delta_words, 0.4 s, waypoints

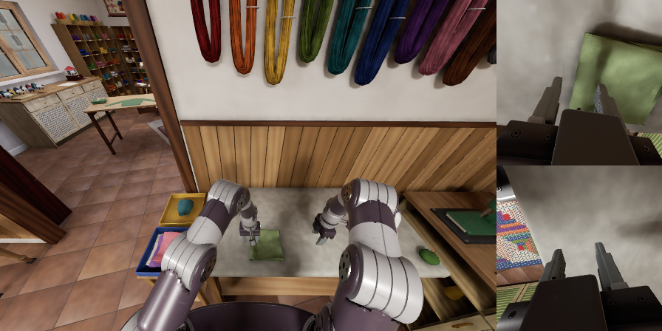R 330 748 392, -6 100 -1, 0 1 100, 46. L 18 816 419, 6 100 -1, 100 -6 -3, 50. Base. Camera 1717, 0 63 78, 100 -1 0

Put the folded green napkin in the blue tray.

R right 0 L right 2 down 29 B500500500
